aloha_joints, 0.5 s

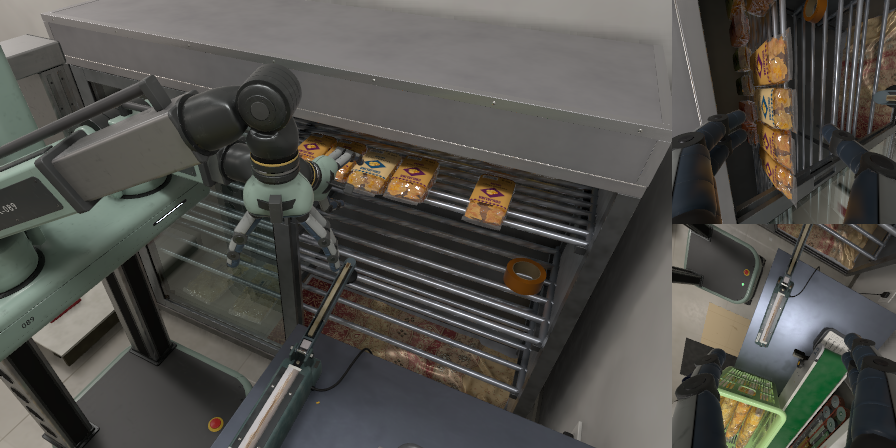R joints -16 115 187 0 -115 -13, 581 -23 443, 0 0 -100, 88 47 0, 126, tips 0 -75 146, 12 74 147, -12 74 147. L joints -6 96 16 -58 -90 83, 516 327 347, 14 83 -53, -9 -53 -85, 83, tips 0 51 145, 12 -50 147, -12 -50 147. Torso joints 685. Camera 865 -420 899, -35 69 -63, 89 45 0
[-0.108, 1.669, 0.016, -1.005, -1.576, 1.454, 0.66, 0.000, 0.051, 0.145, 0.012, -0.050, 0.147, -0.012, -0.050, 0.147, -0.271, 2.001, 0.187, -0.002, -2.003, -0.222, 1.00, 0.000, -0.075, 0.146, 0.012, 0.074, 0.147, -0.012, 0.074, 0.147, 0.685]

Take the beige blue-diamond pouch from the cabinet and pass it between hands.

[-0.099, 1.506, 0.015, -1.211, -1.496, 1.605, 0.67, 0.000, 0.051, 0.145, 0.012, -0.050, 0.147, -0.012, -0.050, 0.147, -0.271, 2.001, 0.187, -0.002, -2.003, -0.222, 1.00, 0.000, -0.075, 0.146, 0.012, 0.074, 0.147, -0.012, 0.074, 0.147, 0.685]
